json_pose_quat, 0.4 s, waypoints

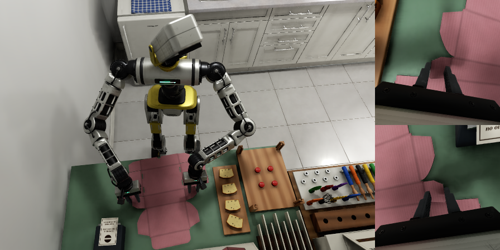R 581 -152 48, 33 17 -93, 25 -96 -10, 31. L 521 137 47, 37 -2 -93, 17 -98 9, 31. Base. Camera 833 101 1266, -49 0 -87, -3 100 1
{"right": {"position": [0.581, -0.152, 0.048], "rotation": [0.069, -0.976, -0.113, -0.175], "gripper": 0.031}, "left": {"position": [0.521, 0.137, 0.047], "rotation": [0.030, 0.977, 0.094, 0.188], "gripper": 0.031}, "base": [0.000, 0.000, 0.000]}

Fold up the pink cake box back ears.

{"right": {"position": [0.580, -0.143, 0.053], "rotation": [0.078, -0.975, -0.114, -0.174], "gripper": 0.030}, "left": {"position": [0.521, 0.127, 0.052], "rotation": [0.040, 0.977, 0.092, 0.188], "gripper": 0.030}}
